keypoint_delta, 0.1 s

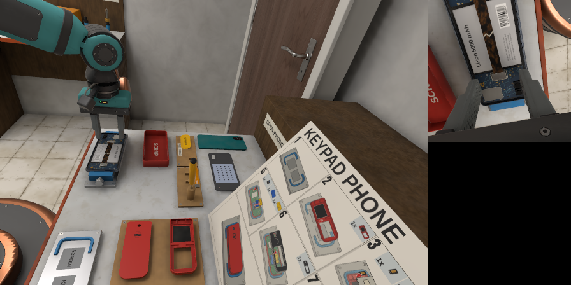R -225 390 537, 0 100 0, -99 0 -15, 47. Camera 450, 9 57 82, 99 -15 0

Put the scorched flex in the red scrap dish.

R501507500472499496527499505
